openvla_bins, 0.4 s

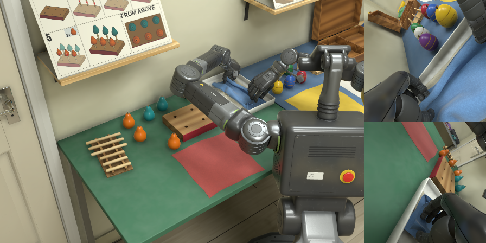R 335 -104 1817, -17 59 79, -82 36 -45, 23, tips 15 28 124, 21 66 125, 4 66 125, -13 68 123, -28 68 110. L 214 -195 1933, -19 57 80, -82 36 -45, 22, tips 15 -28 124, 21 -66 125, 4 -66 125, -13 -66 122, -28 -67 110. Base. Camera 1083, 0 -78 -62

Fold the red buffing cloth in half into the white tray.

128 126 127 126 128 129 65 128 129 128 128 127 128 128 128 128 128 128 128 128 128 128 128 127 127 128 128 128 64 128 128 128 128 129 128 128 129 128 128 128 128 128 128 128 128 128 128
